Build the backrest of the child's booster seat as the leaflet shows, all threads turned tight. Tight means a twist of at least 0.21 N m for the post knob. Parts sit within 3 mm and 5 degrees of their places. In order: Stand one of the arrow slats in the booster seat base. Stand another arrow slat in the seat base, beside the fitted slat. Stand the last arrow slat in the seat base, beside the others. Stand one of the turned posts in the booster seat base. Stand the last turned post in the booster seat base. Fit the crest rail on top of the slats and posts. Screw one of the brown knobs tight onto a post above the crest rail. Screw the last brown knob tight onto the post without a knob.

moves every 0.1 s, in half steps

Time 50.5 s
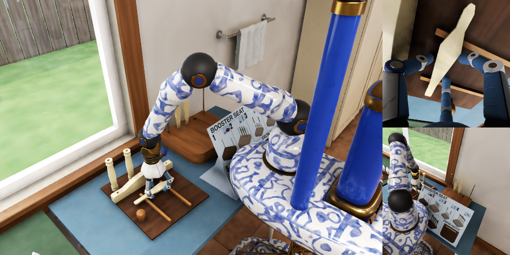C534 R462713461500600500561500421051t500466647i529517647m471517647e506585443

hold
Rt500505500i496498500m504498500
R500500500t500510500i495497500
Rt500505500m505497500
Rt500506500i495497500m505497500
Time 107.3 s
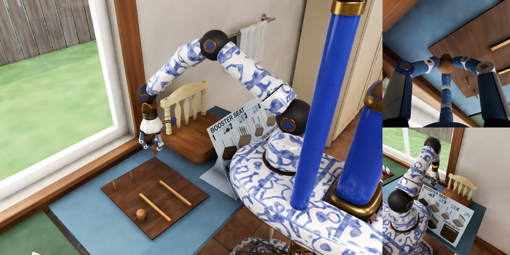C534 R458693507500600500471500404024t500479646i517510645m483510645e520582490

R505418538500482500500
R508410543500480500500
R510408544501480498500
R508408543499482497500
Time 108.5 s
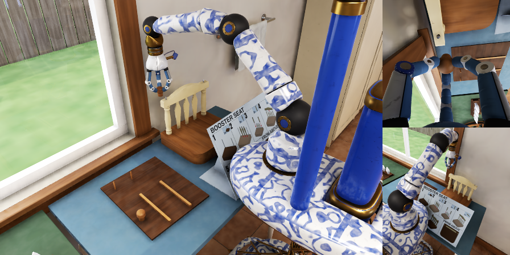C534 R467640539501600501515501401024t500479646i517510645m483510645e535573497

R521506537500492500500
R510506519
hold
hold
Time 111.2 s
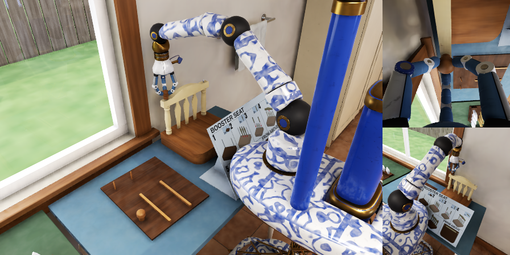C534 R470649546501600502517502401024t500479646i517510645m483510645e537576501

R500500500500536500500t500511495i487492493m513492493
R500500500502554501500
R500500500502572501500i486492493m513491493
R500500500502586501500
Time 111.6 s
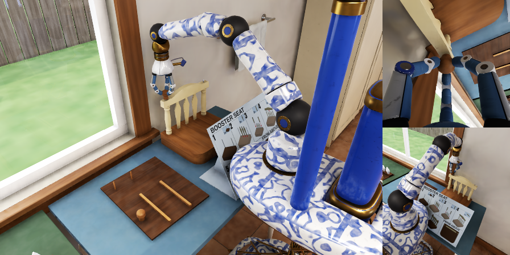C534 R470649546501600502471502404024t500480645i517510645m483510645e535575499

R500500500502596501500
R502500501502600501500
R502498501501600503500
R502498501501602503500
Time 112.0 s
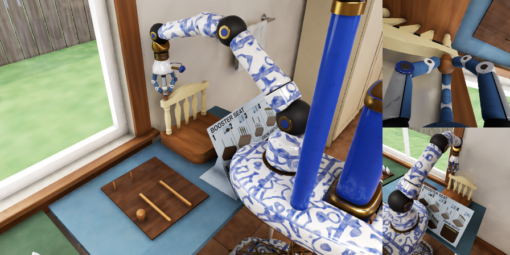C534 R470649546501600502413501451024t500480645i517510645m483510645e533574496

R502498501502602501500
R502498501502600501500
R502498501502600501500
R502498501502602501500
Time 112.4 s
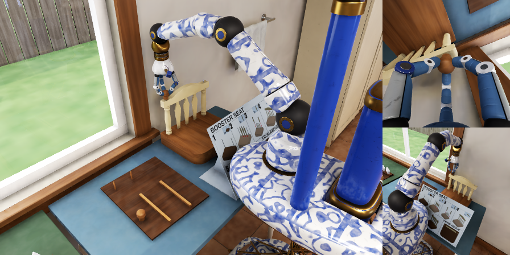C534 R470649546501600502403501526024t500480645i517510645m483510645e531574493

R502498501501602503500
R502498501501602503500
R502498501502600501500
R502498501502600501500
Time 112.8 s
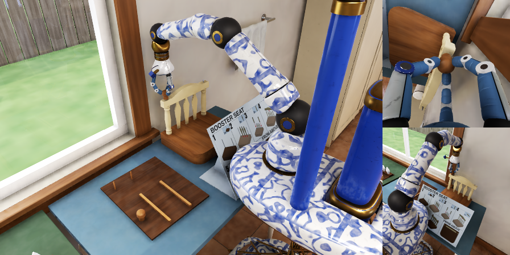C534 R470649546501600501449499586023t500480645i517509645m483510645e528574491

R502498501504602501500
R502498501504602501500
R500498500502600501500
R500498500502600501500i485494493
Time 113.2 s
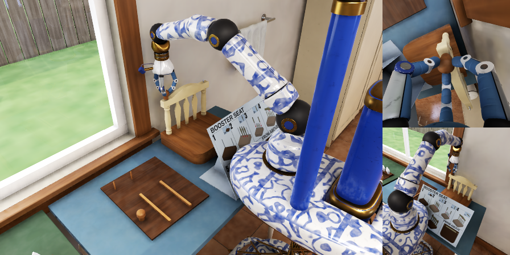C534 R470650546501600502523498597023t500479645i517509645m483510645e525574488

R502496501504600501500
R502496501503600503500
R500496500501602503500
R500496500502602501500
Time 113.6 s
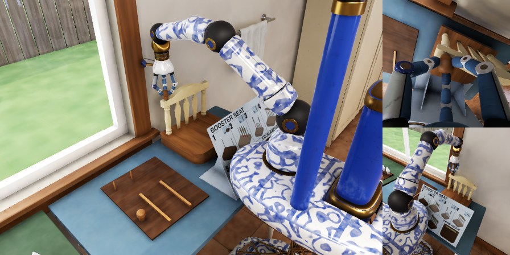C534 R470650546501600502585499553023t500479645i516510645m483510645e523575485

R500496500502600501500
R500496500504600501500
R500496500504602501500
R500496500501600503500i487492493
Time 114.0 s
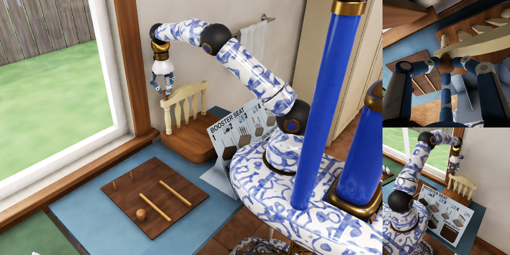C534 R470650546501600502598499479023t500480645i516510645m483510646e520576482

R500496500501598503500
R499496502502586501500
R499496502502568501500
R499496502502538501500
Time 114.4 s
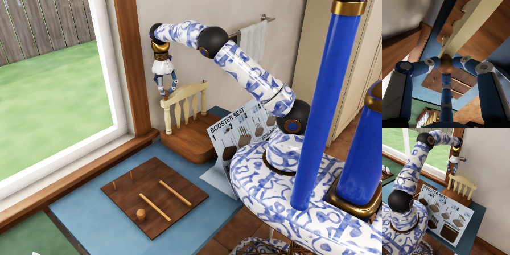C534 R470650546501600502570500429023t500480645i517510646m483510646e518578480

hold
hold
R500500500500500500500
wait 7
Rt500509496i487492493
